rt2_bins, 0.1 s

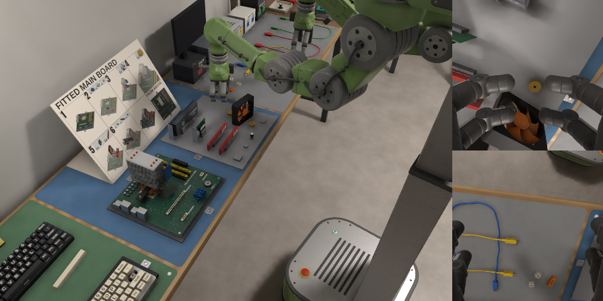R 479 -237 184, 0 0 -100, -34 94 0, 126, tips 18 -74 147, 18 74 147, -18 74 147, -18 -74 147. L 609 77 89, -1 1 -100, 53 -85 -1, 26, tips 18 22 130, 18 -20 130, -18 -20 130, -18 20 130. Base. Camera -147 958 930, 46 -56 -69, -78 -63 -2

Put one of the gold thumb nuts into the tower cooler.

0 128 128 128 128 128 128 0 128 128 128 128 128 128 128 128 128 128 128 128 127 124 117 128 128 119 197 128 128 128 128 128 128 128 128 128 128 128 128 128 128 128
